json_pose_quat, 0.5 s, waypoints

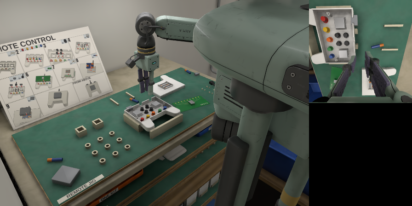R 644 13 88, 0 0 -100, 99 13 0, 24. Base. Camera -83 432 551, 72 -44 -53, -53 -85 -1
{"arm": {"position": [0.644, 0.013, 0.088], "rotation": [0.003, -0.659, -0.752, 0.000], "gripper": 0.024}, "base": [0.000, 0.000, 0.000]}

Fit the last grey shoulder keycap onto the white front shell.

{"arm": {"position": [0.701, -0.173, 0.072], "rotation": [0.000, -0.674, -0.738, 0.002]}}
